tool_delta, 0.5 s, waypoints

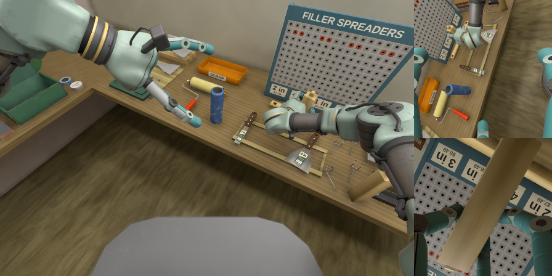R 382 549 598, 67 32 67, -71 0 70, 42, tips 0 -36 147, 21 14 145, -22 14 145. L -39 249 320, 71 67 22, 20 10 -97, 142, tips 0 82 147, 71 -41 147, -71 -41 147. Base. Head 0 51. Camera 689, 0 79 62, 100 0 0

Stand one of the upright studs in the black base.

R381502461502499500485t500517495i500489498m499488498 L500500500 B500500500
